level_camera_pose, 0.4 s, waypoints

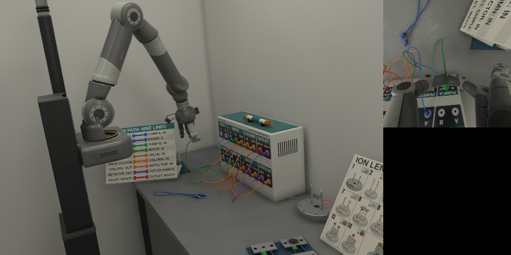R -45 481 1643, 16 98 8, -24 -4 97, 0, tips 0 -15 158, 30 111 168, 0 7 160, -30 112 166. Base. Camera 689, -3 25 97, 99 11 0
R489620661516598508476496597000t500500500i500500500m500500500r500500500 B500500500

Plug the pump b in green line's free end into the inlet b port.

R497602664514599495468509594000t500502499i500506495m500495498
